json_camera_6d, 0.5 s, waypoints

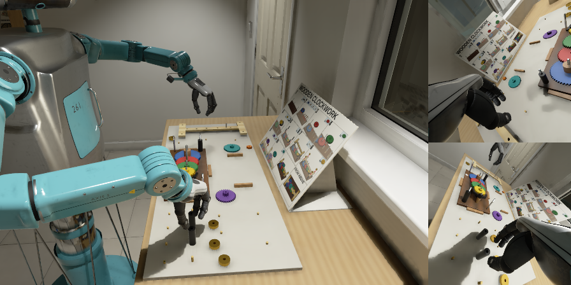R -52 179 686, 1 89 46, 55 -38 74, 31, tips 15 24 124, 24 70 125, 7 70 125. L -45 -129 1207, 1 89 45, -93 -15 32, 26, tips 15 -26 124, 24 -67 126, 6 -68 125. Base. Camera 564, -1 -89 -45
{"right": {"position": [-0.052, 0.179, 0.686], "rotation": [-0.834, -0.246, 0.495, 0.552, -0.384, 0.740], "gripper": 0.031, "thumb": [0.015, 0.024, 0.124], "index": [0.024, 0.070, 0.125], "middle": [0.007, 0.070, 0.125]}, "left": {"position": [-0.045, -0.129, 1.207], "rotation": [-0.357, 0.423, -0.833, -0.934, -0.151, 0.324], "gripper": 0.026, "thumb": [0.015, -0.026, 0.124], "index": [0.024, -0.067, 0.126], "middle": [0.006, -0.068, 0.125]}, "base": [0.000, 0.000, 0.000]}

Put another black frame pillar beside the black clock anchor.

{"right": {"position": [-0.048, 0.187, 0.683], "rotation": [-0.809, -0.255, 0.530, 0.588, -0.373, 0.717], "gripper": 0.031, "thumb": [0.015, 0.024, 0.124], "index": [0.024, 0.069, 0.126], "middle": [0.007, 0.070, 0.125]}, "left": {"position": [-0.045, -0.129, 1.207], "rotation": [-0.357, 0.423, -0.833, -0.934, -0.151, 0.323], "gripper": 0.027, "thumb": [0.015, -0.026, 0.124], "index": [0.024, -0.068, 0.125], "middle": [0.006, -0.068, 0.125]}, "base": [0.000, 0.000, 0.000]}
